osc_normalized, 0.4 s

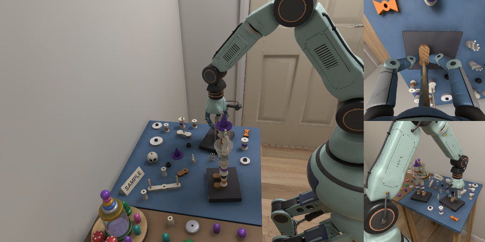R 409 -114 867, -5 4 -100, 69 73 0, 18, tips 0 -19 147, 16 9 147, -12 7 147. Base. Camera 303 760 1549, 23 -78 -59, -97 -23 -8

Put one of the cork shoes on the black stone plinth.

[0.000, 0.000, 0.000, 0.000, 0.000, 0.000, 0.49, 0.000, -0.039, 0.002, 0.040, 0.022, 0.002, -0.062, 0.036, 0.001, 0.000, 0.000, 0.000]
